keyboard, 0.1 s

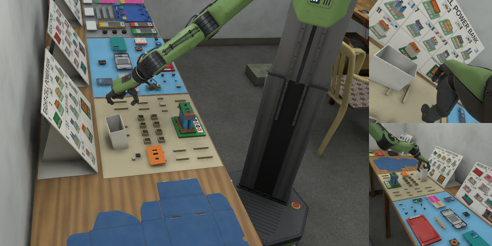R -155 817 1216, -4 97 23, -99 -1 -12, 41, tips 15 8 117, 15 85 117, 6 43 74, -10 41 66. Base. Camera 922, 6 59 81, 99 -10 0

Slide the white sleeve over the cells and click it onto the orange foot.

B 6 0 0.0
